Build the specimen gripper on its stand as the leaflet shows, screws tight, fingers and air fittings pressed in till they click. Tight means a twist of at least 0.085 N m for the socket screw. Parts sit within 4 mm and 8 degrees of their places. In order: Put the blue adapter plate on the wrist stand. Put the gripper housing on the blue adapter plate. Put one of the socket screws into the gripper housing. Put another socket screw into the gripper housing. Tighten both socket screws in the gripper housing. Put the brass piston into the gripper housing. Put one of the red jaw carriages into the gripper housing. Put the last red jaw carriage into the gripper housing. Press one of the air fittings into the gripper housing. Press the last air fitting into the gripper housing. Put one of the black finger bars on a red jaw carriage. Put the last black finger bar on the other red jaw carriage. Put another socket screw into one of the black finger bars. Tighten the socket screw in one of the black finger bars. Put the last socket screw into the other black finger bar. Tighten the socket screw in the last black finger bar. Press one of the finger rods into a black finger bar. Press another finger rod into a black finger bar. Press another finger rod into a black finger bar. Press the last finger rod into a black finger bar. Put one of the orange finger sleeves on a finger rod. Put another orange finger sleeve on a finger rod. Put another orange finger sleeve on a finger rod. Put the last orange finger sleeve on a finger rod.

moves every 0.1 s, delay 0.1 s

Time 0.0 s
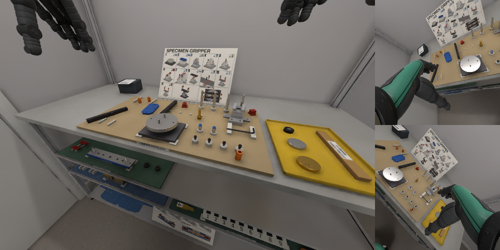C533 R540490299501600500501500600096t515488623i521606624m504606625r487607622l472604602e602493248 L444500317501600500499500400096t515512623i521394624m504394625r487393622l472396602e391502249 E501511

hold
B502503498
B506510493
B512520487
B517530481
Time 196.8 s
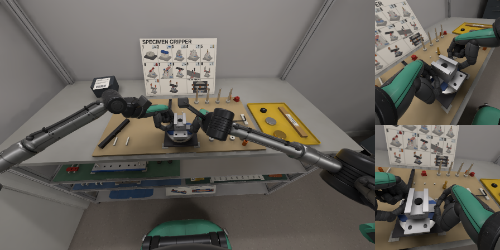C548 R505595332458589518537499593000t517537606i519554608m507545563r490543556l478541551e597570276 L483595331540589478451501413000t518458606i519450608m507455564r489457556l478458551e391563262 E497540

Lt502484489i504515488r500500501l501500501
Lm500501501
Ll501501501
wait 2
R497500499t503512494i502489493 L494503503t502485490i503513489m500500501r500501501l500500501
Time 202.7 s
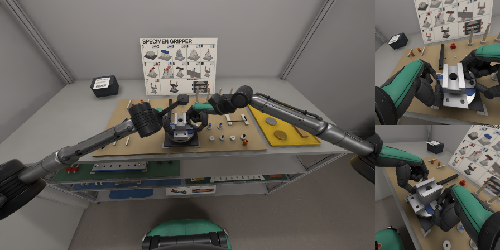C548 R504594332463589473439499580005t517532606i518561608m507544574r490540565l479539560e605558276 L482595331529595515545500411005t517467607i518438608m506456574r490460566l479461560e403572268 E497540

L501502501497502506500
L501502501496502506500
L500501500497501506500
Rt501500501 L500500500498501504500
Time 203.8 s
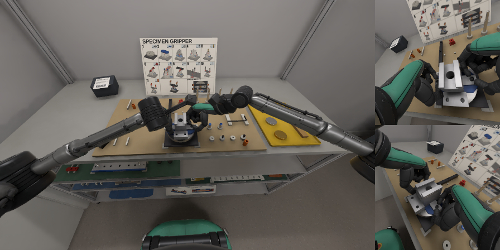C548 R504594332463589473439499580004t518533606i518561608m507544574r490540565l479539560e605558275 L482596331519598508542499409005t517467607i518439608m506456574r490460566l479461560e407571272 E497540

L499499501i501505500
Rt499499500 Li501506500
Lt501499497i501504497
Li501504497m500500498r500500498l500500499
Lt501496497i501505497m500500497l500499498
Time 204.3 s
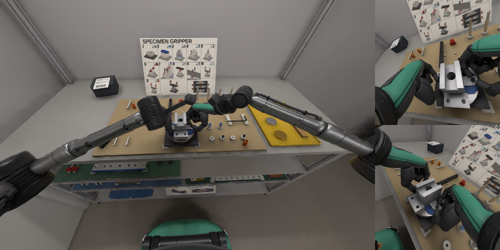C548 R504594332463589473439499580004t517533606i518561608m507544574r490540565l479539560e606558275 L482596331519598508542499409000t518464606i519444608m506456574r490460566l479461560e407570272 E497540

Lr500500497
Lm500500498l501500498
Lt500495498i500506497
Lt501494498i501506497m500500499r500499499
L500501500t500493497i501507496m500500499l500500499
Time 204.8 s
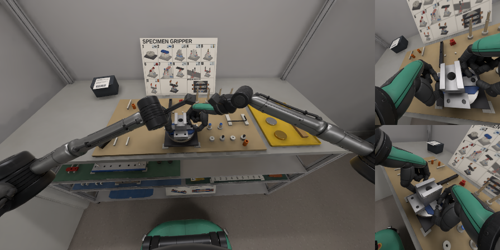C548 R504594332463589473439499580005t517533606i518561608m507544574r490540565l479539560e606558275 L482596331519598508542499409000t518464606i519445608m506456571r490460563l479461557e407570272 E497540

Rt500500501 Lt501493497m500500499r500499499
Lt501492496i502508495m500500499l500499499
Li502509495m500500499r500500499
Lt501491496
Rt501500500 L501501500t501490495i502510494m500500499
hold
Lt501489494i500512493r500500499l500500499
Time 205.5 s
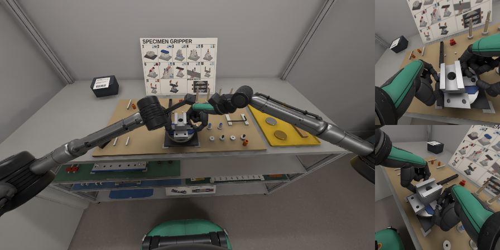C548 R504594332463589473439499580004t517533607i518561608m507544574r490540565l479539560e606558276 L481596332519598508542500409000t518464606i521444608m506456569r490459561l479460555e407570272 E497540

hold
Lt503488494i497512492m500500499
Rt499500500
hold
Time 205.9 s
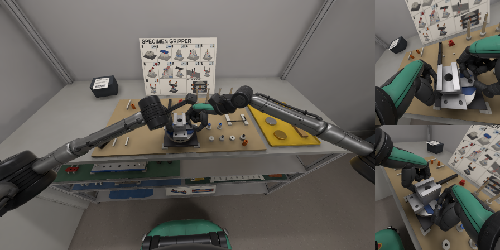C548 R504594332463589473439499580004t519533606i518561608m507544574r490540565l479539560e605558275 L482596332519598508542500409000t518463606i519445608m506456568r490459560l478460555e407570272 E497540

Lt502487493i502513491m500500499r499499499
Lt501486492i501514490l500500499
Rt499499500
Lt502485491i503515490m500500499r500500499
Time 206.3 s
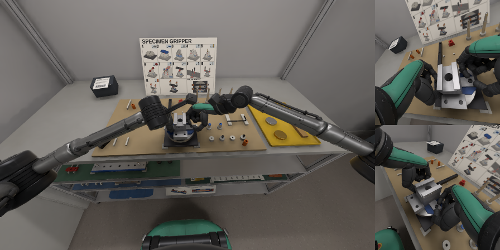C548 R504594332463589473439499580004t518534606i518561608m507544574r490540565l479539560e605558275 L483596332519598508541500409000t518463606i519445608m506456567r490458560l478460554e407571273 E497540

hold
Lt502484490i503516488l501499499
Rt500499501
hold
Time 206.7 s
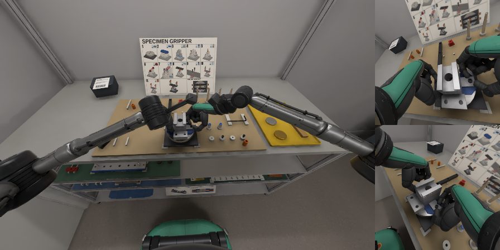C548 R504594332463589473439499580004t517533606i518561608m507544574r490540565l479539560e605558275 L483596332519598508541500409000t518462606i519445608m506456566r490458559l478460553e407571273 E497540

Lt502482489i504518487m500499499r500499499
hold
Lt502481488i504519486
hold
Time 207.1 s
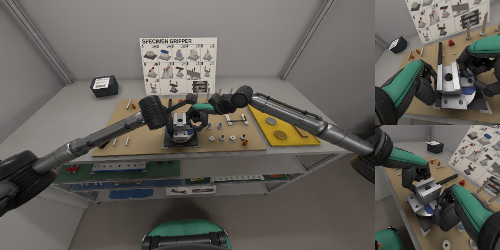C548 R504594332463589473439499580004t517533606i518561608m507544574r490540565l479539560e605558275 L483596332519598508541500409000t518462606i519445608m506455565r490458558l479459553e407570273 E497540

Lt502480487i504519485m500500499r500500499l500500499
Lt502480486i504520484
hold
Lt503479485i505521483m500500499r500500499
Rt500499500
hold
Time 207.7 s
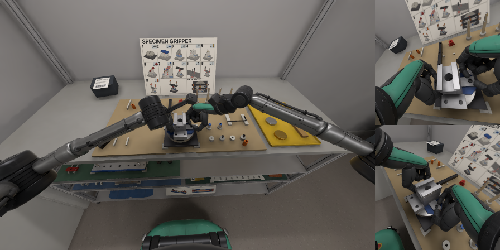C548 R504594332463589473439499580004t517533606i518561608m507544574r490540565l479539560e605558275 L483596332519598508541500409000t519462606i519446608m506455564r490458557l478459552e407571273 E497540

Lt503478484i505522482r500499499l500499499
hold
Lt502482489i504517487
Rt500501500 L495501497t500494496i501507496l500501501
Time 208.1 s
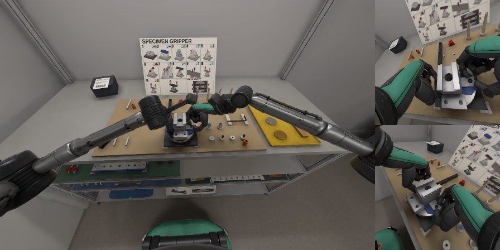C548 R504594332463589473439499580005t517533606i518561608m507544574r490540565l479539560e605558275 L483596332519598508541500409000t519462606i519446608m506455564r490457556l478458551e407570273 E497540

L495501496t500501500i500499500r500501501
Rt500501499 Lt500502500
Lt500503500i500498500
Rt500499500 L497501497t499503500i499498499
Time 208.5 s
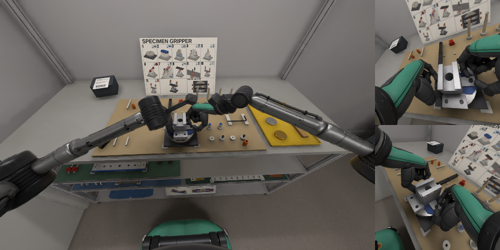C548 R504594332463589473439499580004t518534605i518561608m507544574r490540565l479539560e605558275 L482596331518598508542499409000t519463606i519443609m506455564r490458557l478459552e407571272 E497540

Rt500499501 Lt499504500i499497499
Lt500502500i500497500
Rt500500501 Li500498500
Li500498500m500501503r500500502l501500501
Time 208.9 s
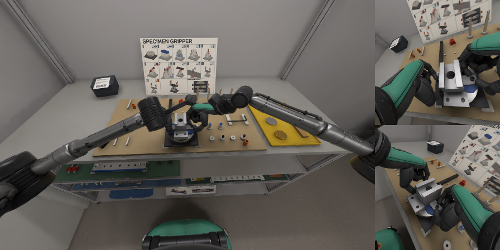C548 R504594332463589473439499580004t518533606i518561608m507544574r490540565l479539560e605558275 L482596331518598508542499409004t518467606i518440608m506455564r490458557l478459552e407571272 E497540

Lt499500500m500501506r500502503
Lm500501507r500502506l501502505
L499499499m500500506r500501505
L499499500t499495500i500505500m500500505r500500505l500501506
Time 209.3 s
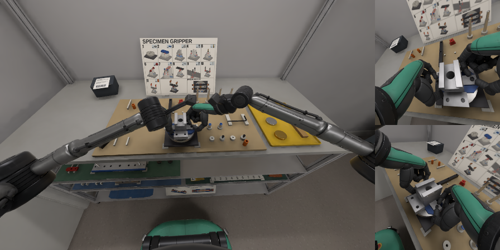C548 R504594332463589473439499580004t518533606i518561608m507544574r490540565l479539560e606558275 L482596331519598508542499409004t518467606i518438608m506457570r490460562l479460555e407571272 E497540

L499500501t500495500
L499500501i500505500
L499500501t501503500i501505500
Lt501499498i501504498
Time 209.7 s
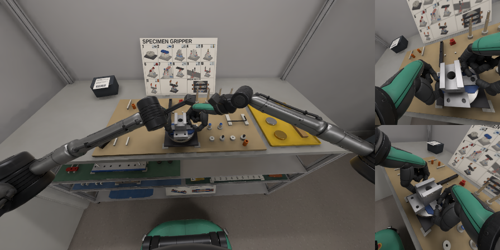C548 R504594332463589473439499580004t518533606i518561608m507544574r490540565l479539560e605558276 L481596331519598508542499409000t517463607i518443608m506457574r490460566l478461560e407571272 E497540

Lm500500499r500500499l501500499
Lt500496498i500503498m500500498r500500498l501500498
hold
Lt500496499m500500498
Lt500495499i501504498r500500499l500500499
Lt500495498i501505497
hold
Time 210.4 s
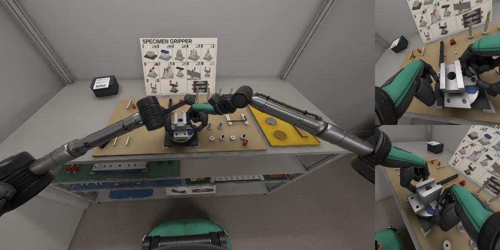C548 R504594332463589473439499580004t518533606i518561608m507544574r490540565l479539560e605558276 L481596331519598508542499409000t518464606i519444608m507456571r490460563l479461557e407571272 E497540

Lt500494497i501507496m500500499r500499499l500499499
L500501500
Lt501492497i502508496m500500498r500499499l500500499
hold
Lt501491496i502509495r499500499l500500499
hold
Lt501490495i501511494m500500499r500500499
hold
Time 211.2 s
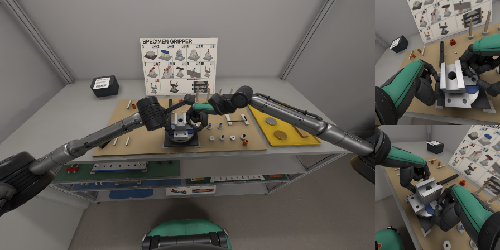C548 R504594332463589473439499580004t518533606i518561608m507544574r490540565l479539560e606558276 L481596331519598508542500409000t518464606i520444608m507456569r490459561l478460556e407571272 E497540

Lt501489494i501512492r500500499l501500499
L501501500500500500500
Lt501487493i501513491m500500499
hold
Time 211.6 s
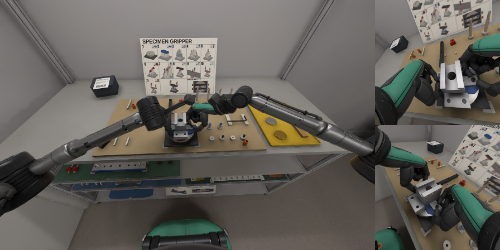C548 R504594332463589473439499580004t518533606i518561608m507544574r490540565l479539560e605558276 L481596331519598508542500409000t517464606i519445608m507456568r490459560l479460555e407571272 E497540

hold
Lt502486492i503514490r500499499l500499499
hold
Rt499499500 Lt502485491i503515489m500499499r500499499
hold
Lt502484490i503516488r500500499l500500499
hold
Lt502483489i503517487m500500499
hold
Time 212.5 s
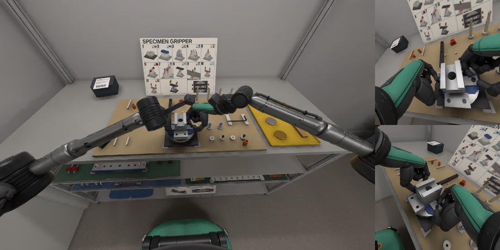C548 R504594332463589473439499580005t517533606i518561608m507544574r490540565l479539560e606558276 L481596331519598508542500409000t518464606i519444608m507455566r490458559l478459553e407571272 E497540

Lt503481489i504518487m500500499r500499499
hold
Lt503480488i504519486m500500499
hold
Rt501500500 Lt504479487i505520485r500500499l500500499
hold
Lt504479485i505521483m500500499
hold
Rr500500501 L500501500500507500500t504478485e493495498
L500501501500519500500t504477484i506522482r499499499l500499499
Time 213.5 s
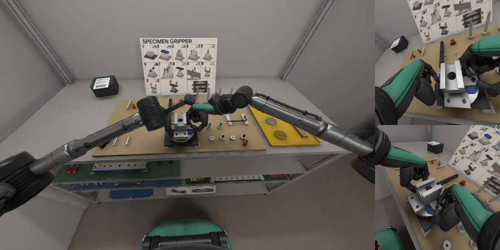C548 R504594332463589473439499580005t518533606i518561608m507544574r490540565l479539560e605558276 L481596331519598508542500409000t517463606i519444608m507455564r490458557l478459552e407571272 E497540

L500501501500520500500
L500501501500511500500
L501501500
hold
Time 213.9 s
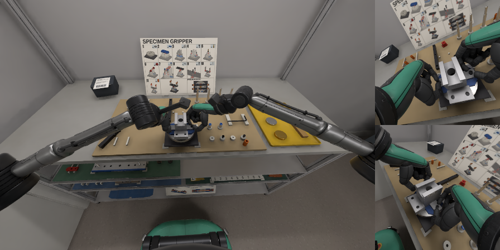C548 R504594332463589473439499580005t518533606i518561608m507544574r490540566l479539560e606558276 L481596332520598504521500402000t519464606i519444608m507455564r490457556l478458551e402568270 E497540

hold
hold
L501502501500513500500
L501502501500524500500
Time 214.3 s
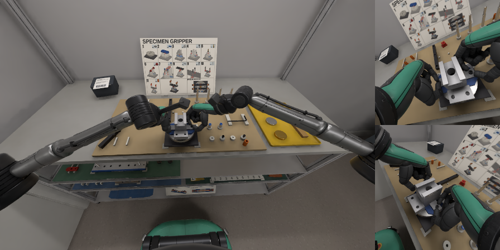C548 R504594332463589473439499580005t518533606i518561608m507544574r490540566l479539560e606558276 L481596332520598504519500402000t519463606i519444608m507455564r489457556l478458551e401568269 E497540

L501501501500518500500
hold
hold
hold
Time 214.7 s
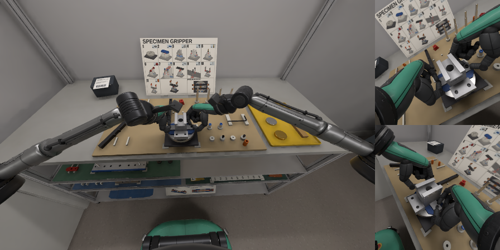C548 R504594332463589473439499580005t518533606i518561608m507544574r490540566l479539560e606558276 L481596332520598500498500400000t520463607i519445608m507455564r489457556l478458551e397566267 E497540

hold
L503502500499513500500
L503502501499524500500e491490496
L503501501500518500500
hold
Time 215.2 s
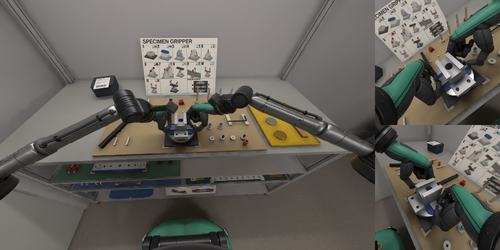C548 R504594332463589473439499580005t518533606i518561608m507544574r490540566l479539560e606558276 L481596332520598496481500402000t521463606i519445608m507455564r489457556l478458551e395564266 E497540

hold
hold
hold
L503502500500513500500t499477483i505522481m500499499
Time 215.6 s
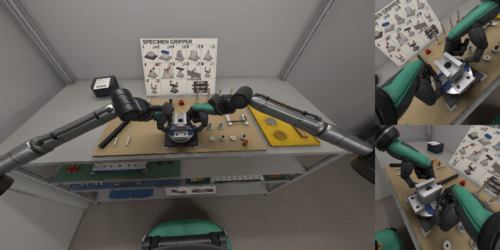C548 R504595332463589473439499580005t518533606i518561608m507544574r490540566l479539560e606558276 L481596332520598495476500403000t521463606i519445608m507455564r489457556l478458551e395563266 E497540

L504502500500524500500
L503501500500518500500
hold
hold
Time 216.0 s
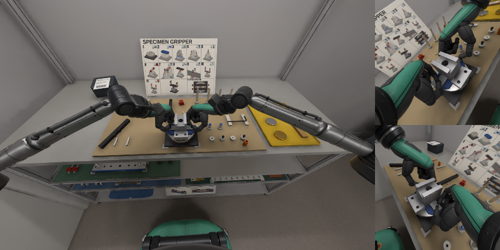C548 R504595332463589473439499580005t518533606i518561608m507544574r490540566l479539560e606558276 L481596332518598491455501411000t520463606i519445608m507455563r489457556l478458551e394562265 E497540

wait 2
L502501498t499488493i503513492
L502501497t499500500i500501500
Lt500501500i500499500
Lt500502500i500498500
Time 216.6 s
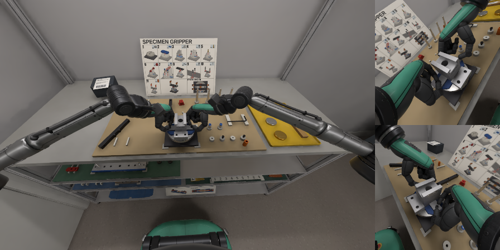C548 R504595332463589473439499580005t518533606i518561608m507544574r490540566l479539560e606558275 L481596332519598492455501411000t519463606i519445608m507455563r489457556l478458551e393562265 E497540

Lt501503500i500498500
Lt501504500i500497500
Li499496500
hold
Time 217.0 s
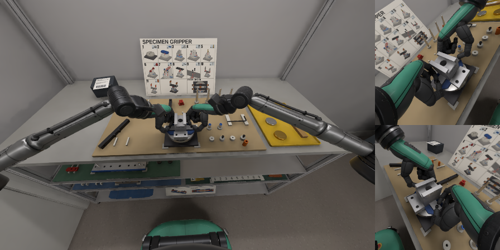C548 R504595332463589473439499580005t518533606i518561608m507544574r490540566l479539560e605558276 L482596332518598491455500411004t520467606i518441608m507455563r489457556l478458551e393562265 E497540

Lt499500500m500501504r500501502l500501501
Lt498500500m500501506r500502506l501502505
Li500500499m500500506r500501504l501501503
Lt498500500m499500506r501503504l501501505
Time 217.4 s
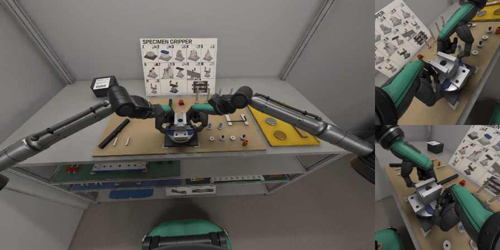C548 R504595332463589473439499580005t518533606i518561608m507544574r490540566l479539560e605558276 L482596332518598491455500411005t519467606i518439608m507456567r490458560l478460554e393562265 E497540

L499500499499488500500m499501505r501502504l501501504
L499500498499472500500m500501504r500501505
L500499497500462500500m500500502l500500502
L500499498500460500500l500500501
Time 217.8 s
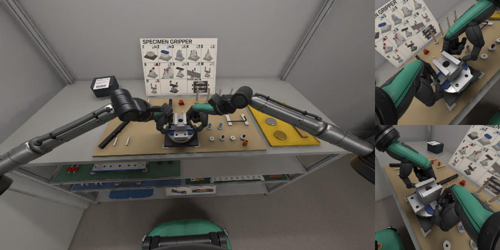C548 R504595332463589473439499580005t518533606i518561608m507544574r490540566l479539560e606558275 L481597331520598495480499402005t518467606i518438608m506457573r490460565l479461559e394563265 E497540

L501499498500459500500m500500501e523512515
L501499498500460500500
L501499499501471501500
L501500499500487501500
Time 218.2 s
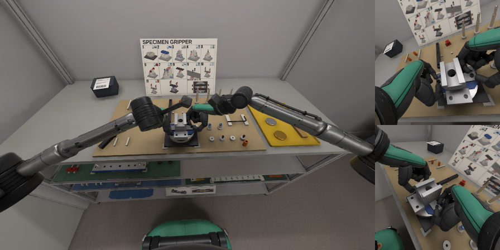C548 R504595332463589473439499580005t518533606i518561608m507544574r490540566l479539560e605558276 L481596331520598507537499407005t518467606i518438608m506457574r490460566l479461559e403569270 E497540

hold
hold
hold
hold
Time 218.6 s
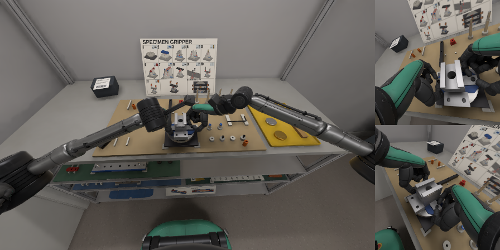C548 R504595332463589473439499580004t518533606i518561608m507544574r490540566l479539560e605558276 L481596331519598508542499409005t518467606i518438608m506457574r490460566l479461559e406570272 E497540

hold
L500500500
Lt500498500i500503500
L500500501t500495500i501505500
L499500502t500496500
Li501505500
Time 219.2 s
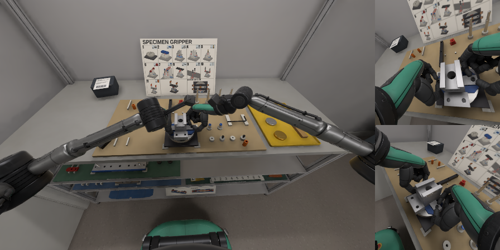C548 R504595332463589473439499580004t518533606i518561608m507544574r490540566l479539560e605558276 L481597331519598508542499409002t518465606i518441608m506457574r490460566l479461559e406570272 E497540

Lt500503500i500505500
Li500505500
Lt500498498i500503498m500500499r500500499
Lm500500498r500500498l500500499
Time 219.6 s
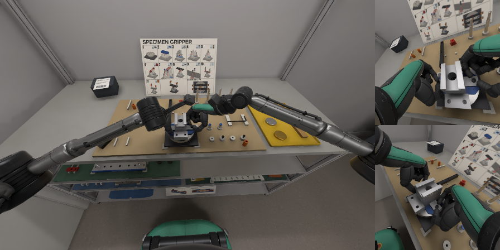C548 R504595332463589473439499580004t518533606i518561608m507544574r490540566l479539560e605558275 L481596332519598508542500409000t518466606i519446608m506457574r490460566l479461559e406570272 E497540

Lt501495499i501503498l500500498
Lm500500498r500499498
hold
L501501500t500497499
hold
L501502500
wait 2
L500503500
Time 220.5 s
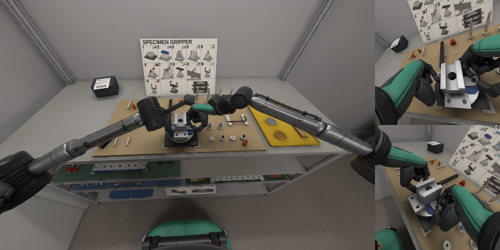C548 R504595332463589473439499580005t518533606i518561608m507544574r490540566l479539560e605558276 L481596332519598508542500409000t518464606i519445608m506457571r490459563l478461557e406570272 E497540

hold
hold
L501503500
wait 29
L501503501500517501500
L501504502500534501500
L500504502500541500500
L501504501500541500500e476484487
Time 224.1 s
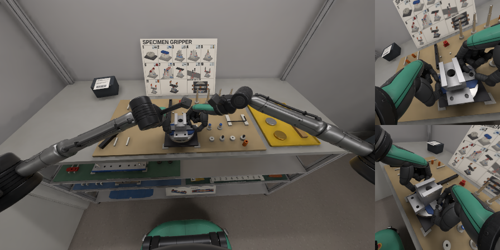C548 R504595332463589473439499580005t518533606i518561608m507544574r490540566l479539560e605558276 L481597332520598504519500402000t518465605i519445608m506457571r490459563l478461557e401568270 E497540

L502503501500541500500
L502502500500538500500t501496498i500505498
L502502500500524500500
L501502499500509499500t501494497i501506498m500500499r500500499l501500499
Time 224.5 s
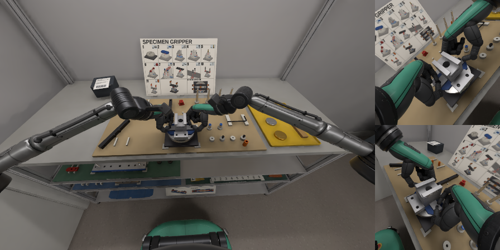C548 R504595332463589473439499580005t518533606i518561608m507544574r490540566l479539560e606558275 L481597332518598492462500408000t518465606i519445607m506457571r490459563l478461557e394562266 E497540

hold
hold
L501500497i501505498m500500499r500500499
L500499496t500498499i500502499m500500499r500499500
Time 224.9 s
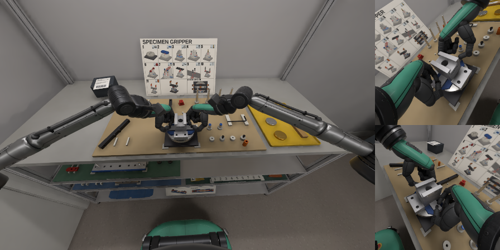C548 R504595332463589473439499580005t518533606i518561608m507544574r490540566l479539560e606558275 L481597333519598491455500411000t518465606i519446607m506457570r490459563l479461557e393561266 E497540

L500500496500501501500t500501500i500500499m500500501r500500501
Rt499500500 Lt500503501i500500499m500500501r500500501
Lt500504501i500499499
Lt500504500i500499499
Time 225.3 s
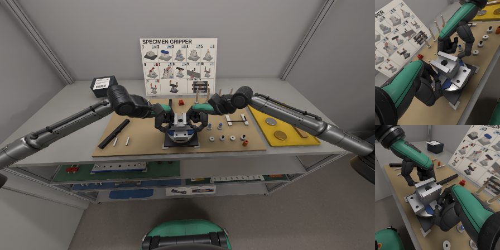C548 R504595332463589473439499580004t518533606i518561608m507544574r490540566l479539560e605558275 L481596332518598491454500411000t518465606i519443607m507457571r490459563l479461556e393561265 E497540

Lt500501500
hold
L500500500500497500500
L500500499500483500500
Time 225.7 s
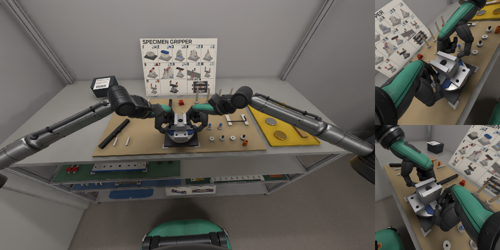C548 R504595332463589473439499580004t517533606i518561608m507544574r490540566l479539560e605558276 L481596332518598490454500411003t518467606i519442607m507456571r490459563l479461556e393561265 E497540

L500499498500468499500
L500499497500460499500
L501499497500458500500
L501500498500458501500e527514518
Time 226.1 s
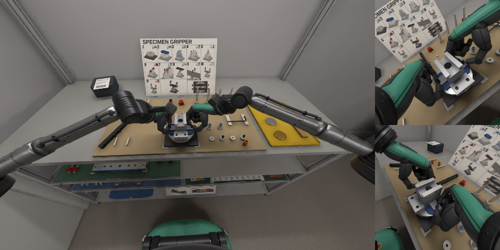C548 R504595332463589473439499580004t517533606i518561608m507544574r490540566l479539560e605558276 L481596331521598498492499400003t518467606i519442607m507456571r490459563l479461556e396564266 E497540

L502499498501461501500
L501499499501475501500
Li500498501m500500501r500500501l500500502
Lm500500502r500500502
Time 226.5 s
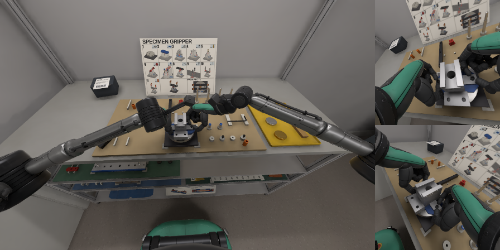C548 R504595332463589473439499580004t517533606i518561608m507544574r490540566l479539560e605558275 L481596331519598509542500409003t518467606i519442607m507456571r490459563l479461556e406569272 E497540

L500500499500500500500t499500500i499498501m500500502
Lm500500502r500500502l500500501
Ll500500501
Li500499500m500500501
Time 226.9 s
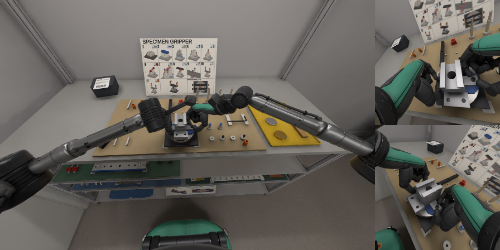C548 R504595332463589473439499580004t517533606i518561608m507544574r490540566l479539560e605558276 L481596331518598509544500410004t518467606i518440608m507457573r490459565l479461559e407570273 E497540

Lt500498500i500503500
L500500501t500495500i501505500
L500500502
Li501505500
Lt501499498i501504498
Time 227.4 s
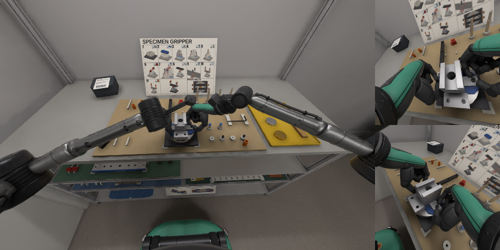C548 R504595332463589473439499580004t517533606i518561608m507544574r490540566l479539560e605558276 L481596331518598509544500410000t517464607i519444608m507457574r490459566l478461559e407570273 E497540

Lm500500499r500500499l500500499
L500500500499500500500t501496498i501505497m500500498r500500498
Lr500500497l501500498
Lt500495498i500506497m500500498
Lt500494498m500500498r500500498l500499498
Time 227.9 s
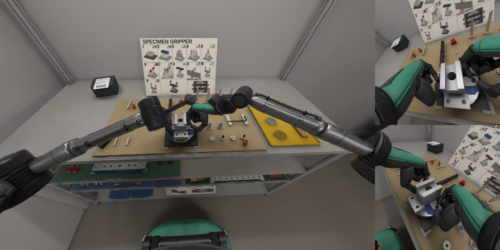C548 R504595332463589473439499580004t517533606i518561608m507544574r490540566l479539560e605558275 L481596331518598508544499410000t518464606i519444608m507457572r490459564l478461558e407569273 E497540

Lt501494497i501507496
Lt501493497i502508496
hold
L500501500t501492496i502509494m500500499r500500499l501500499
